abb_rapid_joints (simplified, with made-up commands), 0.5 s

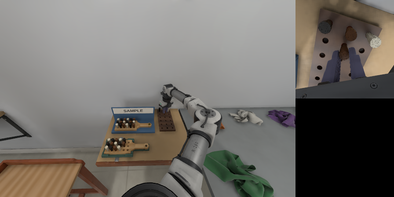R joints 43 94 -103 67 98 -80 -11, 868 -118 54, 0 -1 -100, 55 -83 1, 17. Torso joints 641. Base. Camera 257 4 647, 80 3 -60, 4 -100 0
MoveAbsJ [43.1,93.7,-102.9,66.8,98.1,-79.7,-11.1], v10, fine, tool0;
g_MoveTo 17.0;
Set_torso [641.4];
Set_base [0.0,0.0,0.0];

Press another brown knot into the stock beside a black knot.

MoveAbsJ [44.7,99.3,-99.7,69.7,101.6,-84.2,-10.7], v150, fine, tool0;
g_MoveTo 0.0;
